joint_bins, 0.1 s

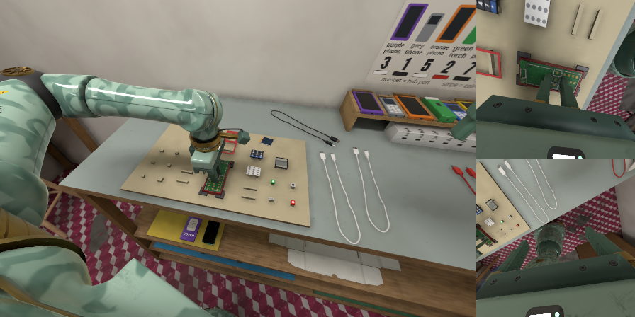R joints 143 38 -105 97 -98 121 -165, 471 -190 297, 0 0 -100, 0 -100 0, 110. L joints 101 61 -98 127 113 -95 21, 420 240 35, 4 -6 -100, -96 -28 -3, 19. Torso joints 255. Base. Head 28 47. Camera 172 37 439, 60 32 -73, 47 -88 0

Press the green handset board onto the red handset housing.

128 128 128 128 128 128 128 255 129 127 127 128 129 126 129 40 128 128 128 128 128 128
